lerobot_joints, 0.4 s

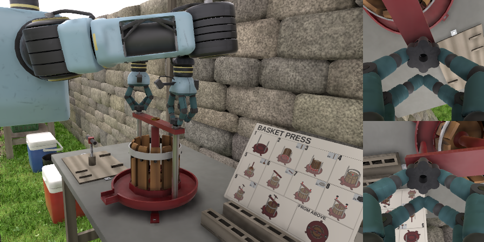R joints 100 35 -97 105 -82 87 165, 444 -95 308, 0 0 -100, 11 99 0, 25, tips 19 -21 129, 19 20 130, -19 5 124, -19 -5 125. L joints 85 51 -79 113 -90 98 -143, 433 180 310, -1 0 -100, -91 42 1, 26, tips 19 21 131, 19 -22 131, -19 -6 126, -19 6 126. Torso joints 735. Base. Camera -33 -768 493, 56 80 -22, 82 -57 3
{"right_j1.pos": 100.3, "right_j2.pos": 35.2, "right_j3.pos": -97.0, "right_j4.pos": 105.2, "right_j5.pos": -82.1, "right_j6.pos": 86.6, "right_j7.pos": 165.3, "right_grip.pos": 22, "right_thumb_x.pos": 19.1, "right_thumb_y.pos": -20.6, "right_thumb_z.pos": 129.5, "right_index_x.pos": 18.6, "right_index_y.pos": 20.1, "right_index_z.pos": 129.8, "right_middle_x.pos": -18.6, "right_middle_y.pos": 5.2, "right_middle_z.pos": 124.5, "right_ring_x.pos": -18.6, "right_ring_y.pos": -4.6, "right_ring_z.pos": 124.6, "left_j1.pos": 84.6, "left_j2.pos": 51.0, "left_j3.pos": -78.8, "left_j4.pos": 113.2, "left_j5.pos": -90.2, "left_j6.pos": 97.9, "left_j7.pos": -143.0, "left_grip.pos": 24, "left_thumb_x.pos": 18.9, "left_thumb_y.pos": 20.9, "left_thumb_z.pos": 131.0, "left_index_x.pos": 18.6, "left_index_y.pos": -21.7, "left_index_z.pos": 130.9, "left_middle_x.pos": -18.6, "left_middle_y.pos": -6.1, "left_middle_z.pos": 126.1, "left_ring_x.pos": -18.6, "left_ring_y.pos": 5.7, "left_ring_z.pos": 126.1, "t1.pos": 734.9, "forward.pos": 0.0, "left.pos": 0.0, "turn_left.pos": 0.0}

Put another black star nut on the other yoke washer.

{"right_j1.pos": 101.1, "right_j2.pos": 35.0, "right_j3.pos": -97.6, "right_j4.pos": 104.9, "right_j5.pos": -81.5, "right_j6.pos": 86.4, "right_j7.pos": 165.5, "right_grip.pos": 9, "right_thumb_x.pos": 18.4, "right_thumb_y.pos": -3.8, "right_thumb_z.pos": 123.5, "right_index_x.pos": 20.6, "right_index_y.pos": -6.2, "right_index_z.pos": 117.3, "right_middle_x.pos": -18.6, "right_middle_y.pos": -3.1, "right_middle_z.pos": 120.1, "right_ring_x.pos": -18.6, "right_ring_y.pos": 3.6, "right_ring_z.pos": 120.2, "left_j1.pos": 85.7, "left_j2.pos": 49.5, "left_j3.pos": -80.0, "left_j4.pos": 111.6, "left_j5.pos": -90.2, "left_j6.pos": 97.1, "left_j7.pos": -168.1, "left_grip.pos": 10, "left_thumb_x.pos": 18.5, "left_thumb_y.pos": 4.0, "left_thumb_z.pos": 125.2, "left_index_x.pos": 19.6, "left_index_y.pos": 4.7, "left_index_z.pos": 119.9, "left_middle_x.pos": -18.6, "left_middle_y.pos": 1.5, "left_middle_z.pos": 122.3, "left_ring_x.pos": -18.6, "left_ring_y.pos": -2.0, "left_ring_z.pos": 122.1, "t1.pos": 733.9, "forward.pos": -0.1, "left.pos": 0.0, "turn_left.pos": 0.0}
